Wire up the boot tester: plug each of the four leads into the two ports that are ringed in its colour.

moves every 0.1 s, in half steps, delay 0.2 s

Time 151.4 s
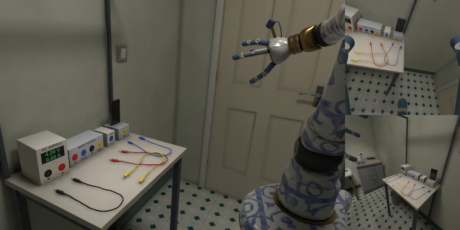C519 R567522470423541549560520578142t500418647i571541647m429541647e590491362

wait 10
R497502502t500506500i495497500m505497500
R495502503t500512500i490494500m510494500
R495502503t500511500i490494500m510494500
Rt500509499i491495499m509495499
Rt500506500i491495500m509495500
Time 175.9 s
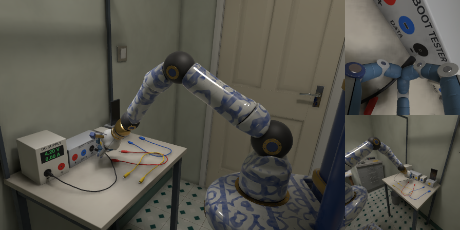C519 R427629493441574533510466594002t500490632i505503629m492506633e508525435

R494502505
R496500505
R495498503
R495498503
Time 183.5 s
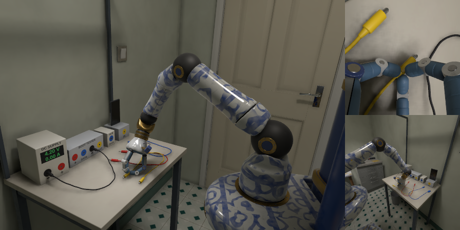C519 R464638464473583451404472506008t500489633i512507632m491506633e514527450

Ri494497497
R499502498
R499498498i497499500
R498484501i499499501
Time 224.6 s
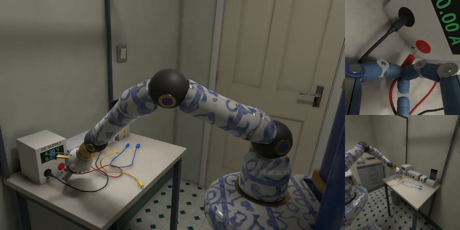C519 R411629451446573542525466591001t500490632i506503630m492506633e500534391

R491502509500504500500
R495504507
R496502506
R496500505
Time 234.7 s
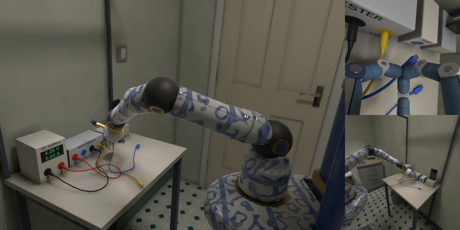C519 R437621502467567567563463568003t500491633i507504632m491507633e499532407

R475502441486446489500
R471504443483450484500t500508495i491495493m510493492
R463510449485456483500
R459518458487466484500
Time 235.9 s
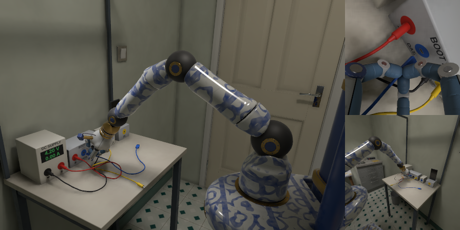C519 R422629481448581527505471596003t500491633i507504632m491507633e509524437

R495500503502500504500
R489502505503500505500
R488502506
R489502505503500501500
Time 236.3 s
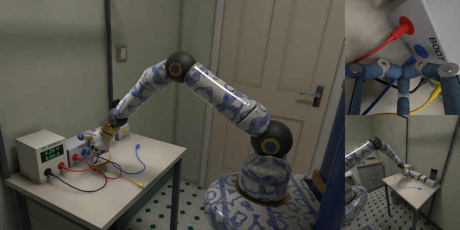C519 R420629482447580528506470595003t500491633i507504632m491507633e509525437

R492504506
R494504505501500502500
R496502505
R495502503
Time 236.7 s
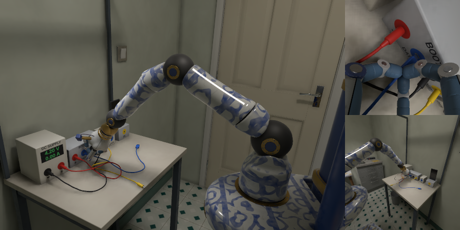C519 R419630483446579529506469595003t500491633i507504632m491507633e508527437

R493500504i493496495m509494494
R493498504t500508495i492495494m510493493
Ri492495494m511493492
R495500503t500508494
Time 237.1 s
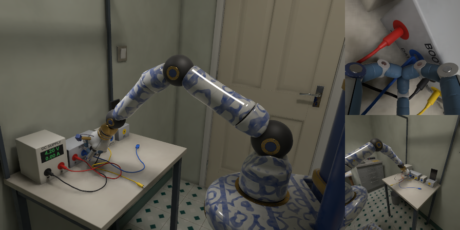C519 R418630484446579529506469595001t500491633i505503631m491506633e507528437

hold
hold
hold
hold
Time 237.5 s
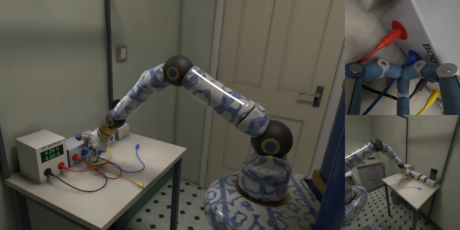C519 R418630484446579529506469595001t500491633i505503631m491506633e507528437

R493500504t500510494i491495493m512492490
R489500505t500512492i489493491m515490487
R486500507t500512491i489493490m515490486
R484500508
hold
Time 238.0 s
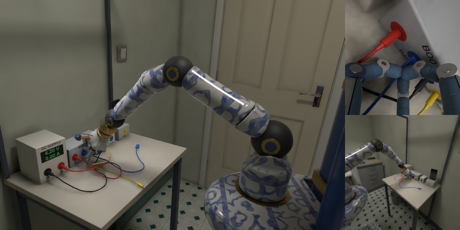C519 R417630484446579529506469595001t500491633i505503630m491506633e507529438

hold
R488498506
R493498504
R498500501
R504500498
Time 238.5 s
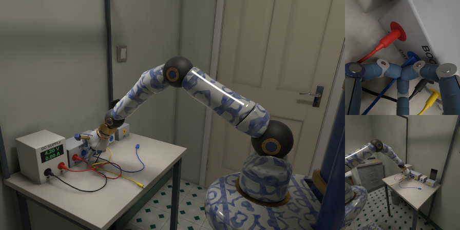C519 R417630484446579529506469595001t500490633i504503630m491506633e507529438

hold
R502500499t500511493i491494493m513491489
Rt500509494i493495494m511492491
hold
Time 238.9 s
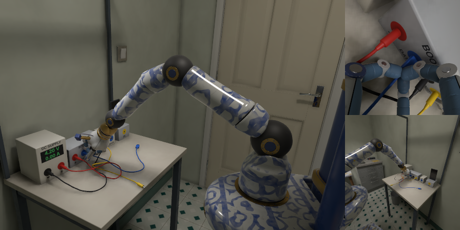C519 R417630484446579529506469595001t500491633i504503630m492507633e507528438

Ri493495494
R504500498t500504496i497498497m507494493
R505500497t500497498i505502500m499499497
R509498495t500491500i510505502m493502499
R509494495t500491501i510506502m491503500
R509490495
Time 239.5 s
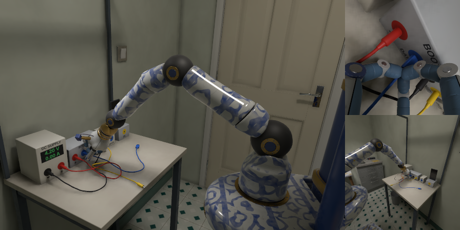C519 R418630484446579529506469595003t500490631i507504630m492506631e508527437

R511486495m495502501
R519472493500502500500
R529460496499506498500m499501501
R551460512499520498500m501500501
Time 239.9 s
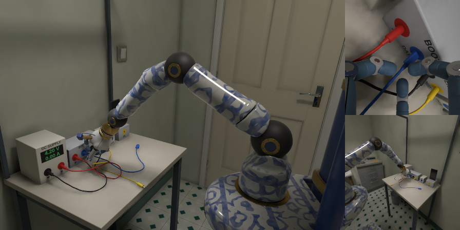C519 R420628483446579529506469595020t500482633i515509632m484509632e509525437

R574468530498536496500m501500500
R584480542497554495500
R588490549495568496500
R582494550495576496500
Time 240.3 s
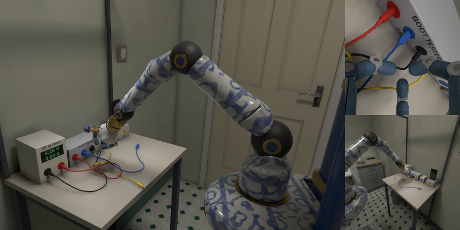C519 R433620486453580538524470592021t500482633i516509632m484510633e512515426

R578498552495578496500e466534434
R578502557496576497500
R582508564496574497500
R570516563498560496500
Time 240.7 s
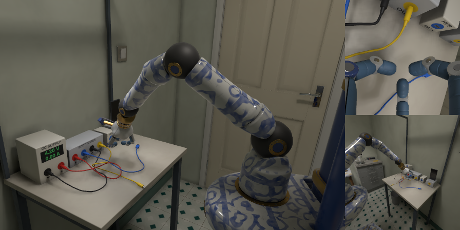C519 R452619498481583553568473568021t500482633i516509632m484509633e506521413

R554526558499542498500
R531532547499522498500
R509532536500508500500
R501520520500502500500
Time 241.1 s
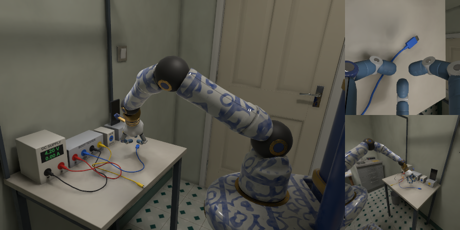C519 R466623510502584554589473538021t500482633i516509632m484509633e501529417

hold
hold
hold
R495512516
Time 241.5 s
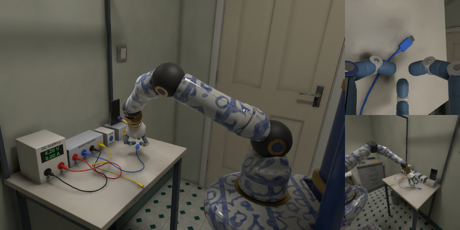C519 R467626514503584554589473536021t500482633i516509632m484509633e500532420

R491524531
R490534537502498499500
R490538534
R493536522500498500500
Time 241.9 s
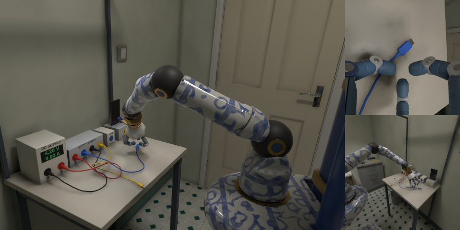C519 R466630518504584554589473536021t500482633i516509632m484509633e499537424

R496530511
R500520504
R501512502
hold
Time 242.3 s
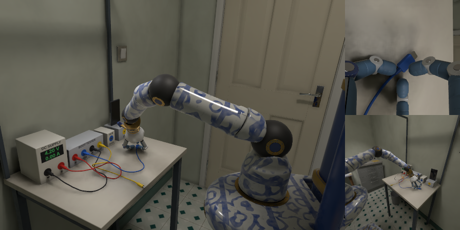C519 R464637522503584554589472537021t500482633i516509632m484509633e497542428

hold
Rt500505500i496498500m504497500
hold
R499502498t500505500i496498500m504497500
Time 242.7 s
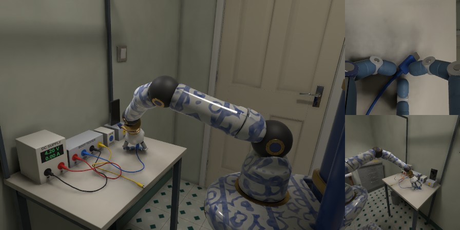C519 R464638522503584554589473537019t500483633i515509632m485509633e497542428

R499502498t500504500i496497500m504497500
Rt500504500i496497500m504497500
Rt500504500i496497500m504497500
Rt500505500i496498500m504497500
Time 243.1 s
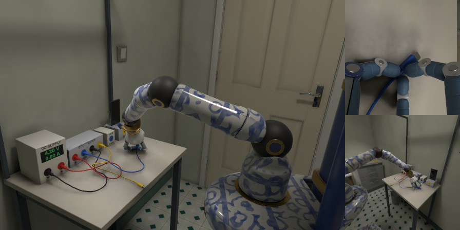C519 R464638522503584554589472537007t500489633i510506632m490506633e497543428

Rt500500499i499500500m500499499
Rt500503497i497498497m504497496
Rt500505495i494496495m508495493
Rt500507494i491495493m510494491
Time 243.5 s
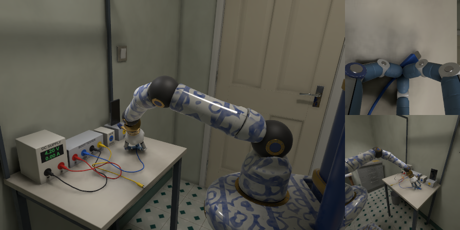C519 R464638522503584555589472537004t500490633i508505632m491506633e497543428

Rt500505497i495497498m507495495
Ri496498498
hold
R500502500t500506496
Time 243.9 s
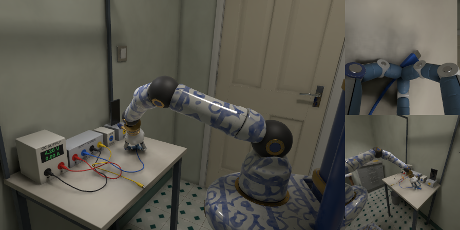C519 R464638522503584555589472537001t500491633i505503630m492506633e497543428

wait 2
Ri495497497m508494494
Rt500507496i494496496m509493493
Rt500508495i493496495m510493492
hold
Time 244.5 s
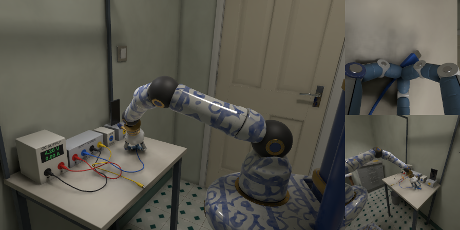C519 R464638522503584555589472537001t500491633i505503630m492506633e497543428

R501500502
R501492502
R500484500t500507495i494496496m509493493
R500476500t500506496i495497497m507494494
R500468500
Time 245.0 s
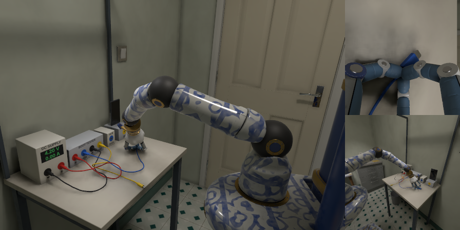C519 R464637522503584554589472537001t500491633i505503630m492506633e498542428

R500472500
Rm508494494
hold
hold
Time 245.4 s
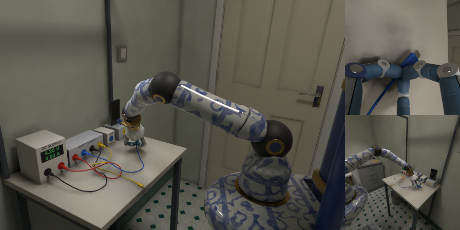C519 R464632522503584555589472537001t500491633i505503631m492506633e499539427

R499478498503496501500
R495460498503490501500
R486464494507474501500
R478478493513458500500
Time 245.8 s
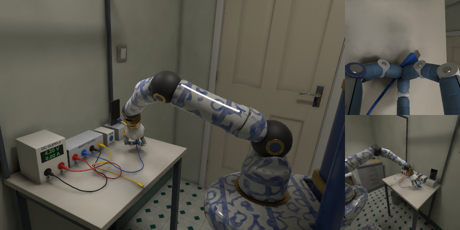C519 R464629522502583556588472539001t500491633i505503631m492506633e500535426

R476486492517448503500
R478494493513442504500t500507495i494496496m509493493
R479498495508440503500t500508495i493496495m510493492
R478500496504438503500t500509494i492495494m511492491
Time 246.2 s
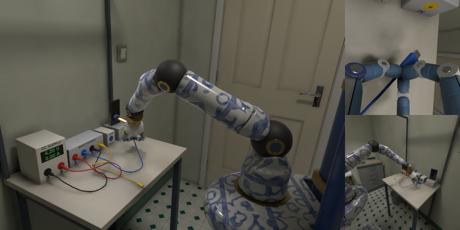C519 R459624521482578560572468562001t500491633i505503631m492506633e505526428

R476500497498438501500
R470500499495442498500
R463502503494448496500
R459508507493458495500
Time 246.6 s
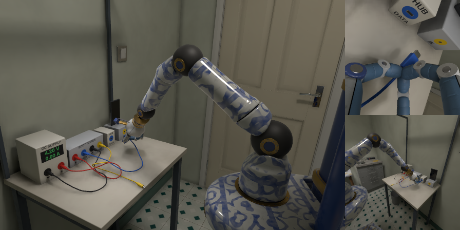C519 R453625519458577548538467587000t500491633i505503631m492506634e521519450

R462514513496474497500
R471518513497488499500
R484514508t500508495i494496495m509493492
Rt500506496i495497497m508494494
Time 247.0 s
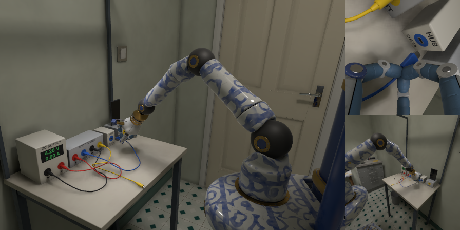C519 R445628520450580534513469594000t500491633i505503631m492506634e526526463

R501500502
Rm508494493
R498500501i495497496
R494500501498498501500
